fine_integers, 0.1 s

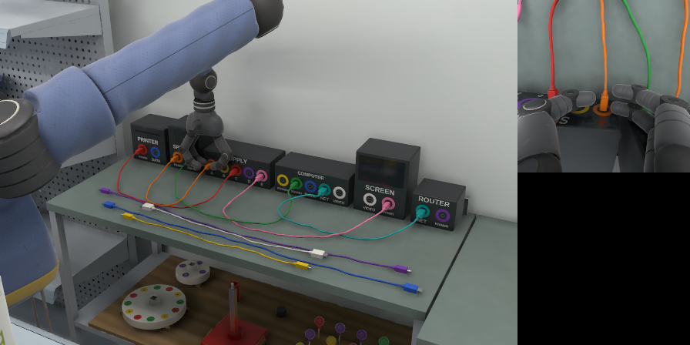R 796 57 41, -2 0 -100, -25 97 0, 24, tips 0 -24 159, 15 22 160, -15 22 160. Base. Camera -396 -1181 824, 68 60 -42, 65 -76 -2
79617,5747,4069,3931,-30987,-13,2354,0,-2405,15868,1517,2183,15974,-1517,2214,15997,0,0,0

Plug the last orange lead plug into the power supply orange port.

79553,5811,5329,3802,-30853,-7,2452,0,-2305,15868,1517,2246,15979,-1517,2437,16016,1,0,0
